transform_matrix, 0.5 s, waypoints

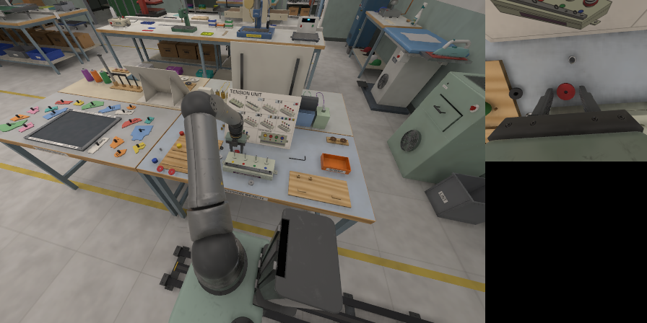R 158 -584 13, 0 0 -100, -100 -2 0, 51. Base. Camera -48 75 736, 16 -62 -77, -97 -25 0
matrix: 0.023 -1.000 0.003 0.158 -1.000 -0.023 -0.001 -0.584 0.001 -0.003 -1.000 0.013; gripper: 0.051
base: 0.000 0.000 0.000

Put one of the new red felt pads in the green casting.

matrix: 0.022 -1.000 0.002 0.158 -1.000 -0.022 -0.002 -0.585 0.002 -0.002 -1.000 0.012; gripper: 0.041
